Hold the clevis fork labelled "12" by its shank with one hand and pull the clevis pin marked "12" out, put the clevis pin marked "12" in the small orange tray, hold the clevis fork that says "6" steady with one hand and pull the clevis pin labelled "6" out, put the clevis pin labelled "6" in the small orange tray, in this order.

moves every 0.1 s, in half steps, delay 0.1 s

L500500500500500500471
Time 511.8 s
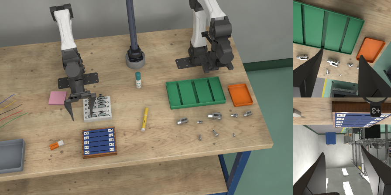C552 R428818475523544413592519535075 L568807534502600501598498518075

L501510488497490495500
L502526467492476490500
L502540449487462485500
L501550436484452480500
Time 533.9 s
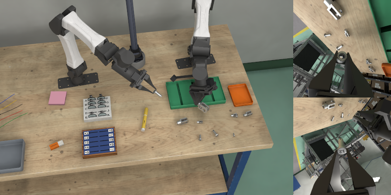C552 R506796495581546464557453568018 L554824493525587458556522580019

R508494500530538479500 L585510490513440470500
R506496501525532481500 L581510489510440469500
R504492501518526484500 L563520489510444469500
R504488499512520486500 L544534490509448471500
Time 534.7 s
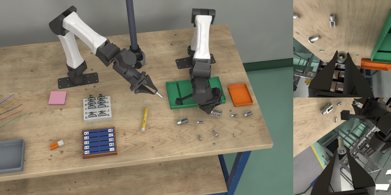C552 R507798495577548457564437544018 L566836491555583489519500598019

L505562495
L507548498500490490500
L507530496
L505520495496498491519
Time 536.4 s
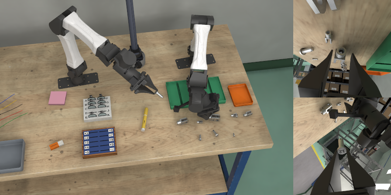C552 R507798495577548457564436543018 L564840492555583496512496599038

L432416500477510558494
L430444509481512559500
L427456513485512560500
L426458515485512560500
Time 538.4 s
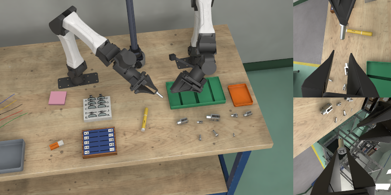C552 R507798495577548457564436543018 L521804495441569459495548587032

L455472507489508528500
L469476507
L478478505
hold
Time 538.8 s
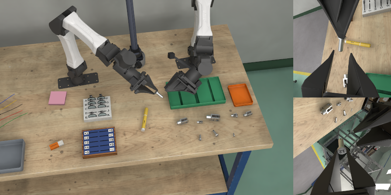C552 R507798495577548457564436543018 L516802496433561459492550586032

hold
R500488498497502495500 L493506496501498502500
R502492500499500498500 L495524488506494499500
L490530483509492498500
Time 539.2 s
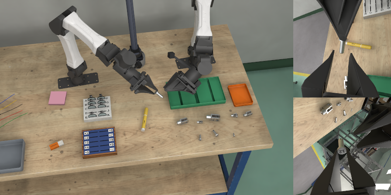C552 R507798495577548457564436543018 L515801495432560458492551586032

L486536480
L482538479511492499500
L480536481511492499500
L476534482
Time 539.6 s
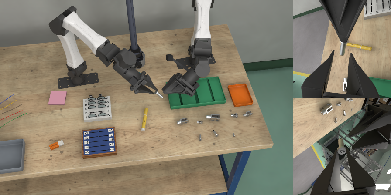C552 R507798495577548458564436543018 L513804493433561459490548587032

L473534483508494500500
L475532486508496500500
L479532486508496500500
L484530490
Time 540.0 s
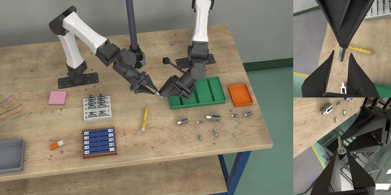C552 R507798495577548458564436543018 L510806492432562460489545589032

L487526493506496499500
L491522494
hold
hold
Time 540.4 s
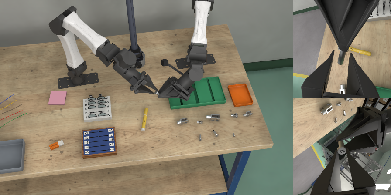C552 R507798495577548458564436543018 L508807491432562461488543589032

L497522497
hold
L497522497503498497468
hold
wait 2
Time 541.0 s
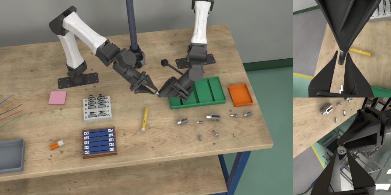C552 R507798495577548457564436543018 L508807491432562461488543589011

hold
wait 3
R502492500499500498516
hold
hold
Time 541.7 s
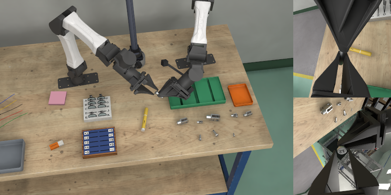C552 R507798495577548457564436543034 L508807491432562461488543589011

L496520499
R488494507500498500500
R466498522503496505500
R446496534504496507500 L512518509502498492500
R434486543 L544518523500496484500
R434480541503496505500 L581522539500490473500
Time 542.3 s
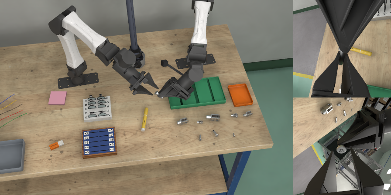C552 R506797496577548457564436543034 L508807491433562460488543589011

R446480534501496502500 L615526553500484467500
R460492527 L638526559499478463500
R472506522503496505500 L645532563499478461500
L646540561501478461500
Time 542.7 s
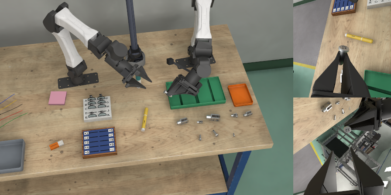C552 R499791500577546456563436544034 L521809494442568454485547587011

L646542559503478462500
L647538557503478462500
L643534556501480461500
L643532556501480461500
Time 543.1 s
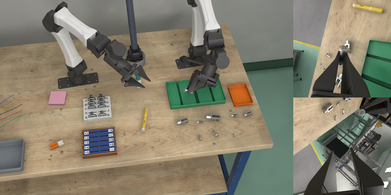C552 R498791500577547457563436544034 L543812499461574446480551584011

L642534558501480461500
L646532552500478459500
L650528543495478455500
L652530535493478455500
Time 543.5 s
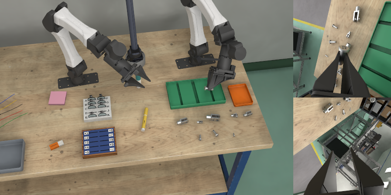C552 R498791500577547457563436544034 L565814505483578440477556579011

L655542532494478457500
L655556530496478460500
L649576533497478462500
L632592535501478469500
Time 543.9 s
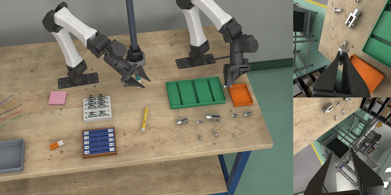C552 R498791500577547457563436544034 L586818511504578437475561575011

L608590537502480474500
L587576530501484478500
L569554521498488481500
L550538514498492485500
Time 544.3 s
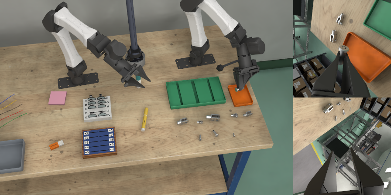C552 R498791500577547457563436544034 L601831517517579441471561574011

L535522509499496487500
hold
hold
L512510503
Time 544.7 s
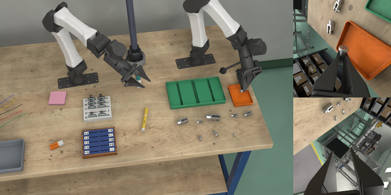C552 R498791500577547457563436544034 L606835518522578441471563572011

L510516500501498496500
L510522492499496496500
L507536487499496498500
L499552487
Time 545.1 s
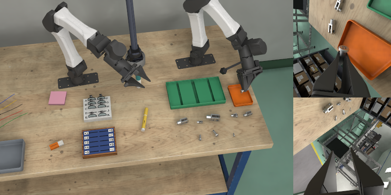C552 R498791500577547457563436544034 L607835518523577440473564572011

L496560493500496500500
L491560496502498500500
L497550497502498500500
L501538496
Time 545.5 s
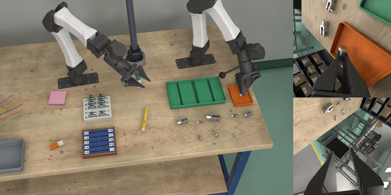C552 R498791500577547457563436544034 L605843517522578441471563572011

L503526495499498498500
hold
L501512496500498498510
L496512499502498500509
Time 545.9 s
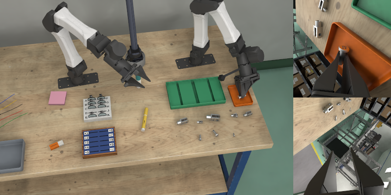C552 R498791500577547457563436544034 L606846517522578441471563572011

hold
hold
hold
hold
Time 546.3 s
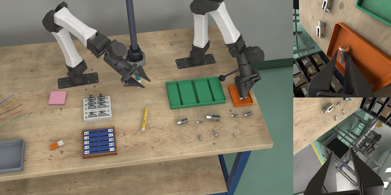C552 R498792500577547457563436544034 L606845516523576440472564571020

hold
hold
hold
hold
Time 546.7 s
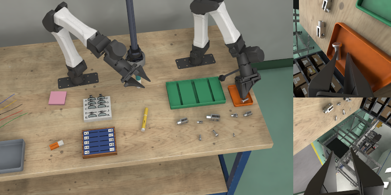C552 R498792500577547457563436544034 L606845516523576440472564571020

hold
hold
hold
L499492522514490503500
L502464535522484503500
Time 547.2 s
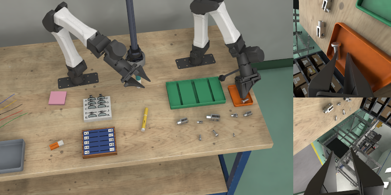C552 R498792500577547457563436544034 L606845516523576440472564571019

L502430527528484495500
L501400504533488481514
L495412478539496475500
L479448468549500475500
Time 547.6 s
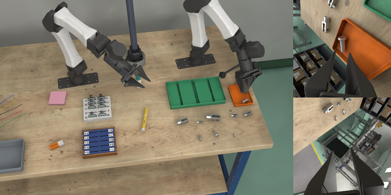C552 R498792500577547457563436544034 L607836517529580447472560575034

L473482475557498479500
L473498483562496476500
L478498482561494472500
L483492477556494466500
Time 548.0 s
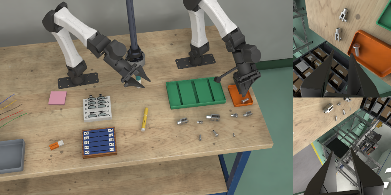C552 R498792500577547457563436544034 L601829508536585461484546587034

L481490470552496463500
L480496466551496461500
L475506459546500462500
L472516454545502462500
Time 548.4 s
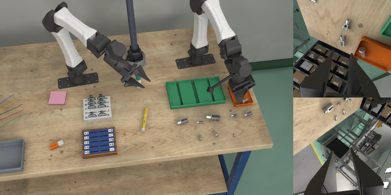C552 R498792500577547457564436544034 L596828499547585477494529596034

L481530460539504466500
L491542469534504471500
L506544477525502475500
L517538482515502479500
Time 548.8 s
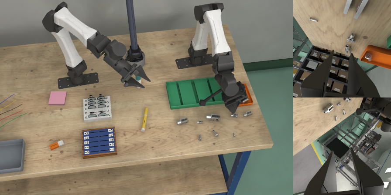C552 R498792500577547457564436544034 L591833492557581488502513599034

L517522482
hold
hold
L508494475496502493500
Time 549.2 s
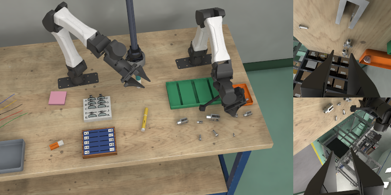C552 R498792500577547457564436544034 L592837492561579494502505600034

hold
L505498479
L498512485502506500500
L492528492507508506500
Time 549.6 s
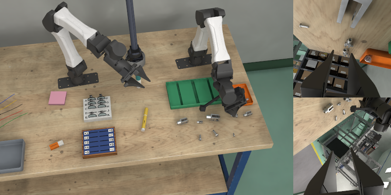C552 R498792500577547457564436544034 L593837492561579494502506600034

L489540495511508507500
L491546496511508507500
L491544494508506508500
L492540492507504506500
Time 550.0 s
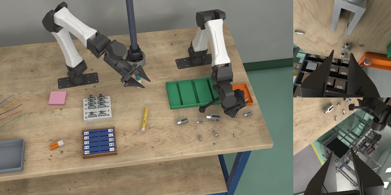C552 R498792500577547457564436544034 L592841493560580497504501600034

L492538492507504506500
L493536494
L494530499507502504500
L494526501505502503500
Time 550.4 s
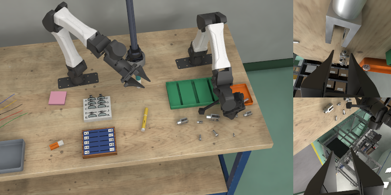C552 R498792500577547457564436544034 L592845493559580500504497600034

L494522501505502503500
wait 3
L492512498501502504500
L492510498501502506500
L490508498
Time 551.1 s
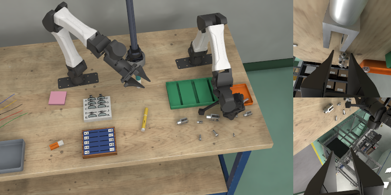C552 R498792500577547457564436544034 L592846493559581501504496600034

L490508498501500506466
hold
hold
hold
R489510512505498503500
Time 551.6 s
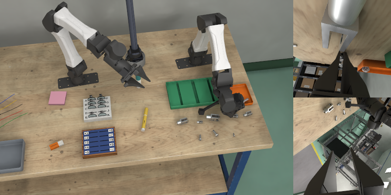C552 R498792500577547457564436544034 L592846494559581501504496600009

R495510513518500502500
R499510512534506502485 L491502496499502506500
R502508507549510502500 L485470494499506506500
R508502500560514500500 L473434491498512508500
R510498494562516499500 L448408493491522512500
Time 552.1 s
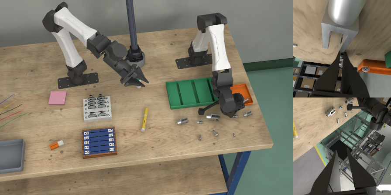C552 R498793501576551460565434537019 L592846494559581501504496600009

R507498498566516498500 L421390493480532514500
R506500501566516498500 L396390487468540513500
R506500501566516498500 L383410483462544513500
R508498502566516500500 L373442496466548514500
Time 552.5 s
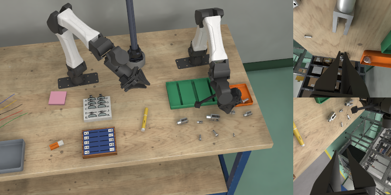C552 R499792498573560467566427515019 L585834491556582489514504599009

R508496500566516500500 L373462497469548517500
R508496500566516500500 L370460493467550517500
R507496498566516498500 L366450485463552518500
R504498499566516498500 L362442484459552517500
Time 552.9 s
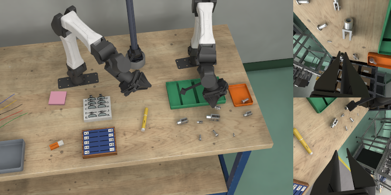C552 R500792496572566477566425491019 L568826493547582466534518592009

R505498497568516498500 L359440486459552517500
R507494496566518498500 L360442490461552517500
R509492496566518498500 L362444491461552517500
R513492497566518498500 L364442491461552517500
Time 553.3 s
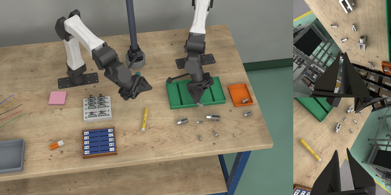C552 R501792494571570490564431467019 L548819492530577443553536577009

R514494495566516498500 L364442493461552517500
R516496494566516498500 L361442495461552517500
R516498492566516498500 L362446499463550518500
R516500492566518498500 L373452504468544515500
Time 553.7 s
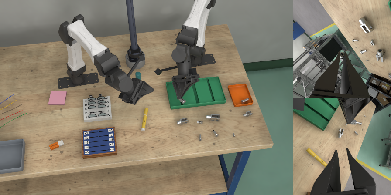C552 R503792492571570502560441445019 L530812492510568427566550556009

R517498490565518497500 L392458504472538514500
R515498487565518497500 L417464504477530511500
R516498483560518498500 L439470504481522510500
R515498483554516499500 L460476503486516507500
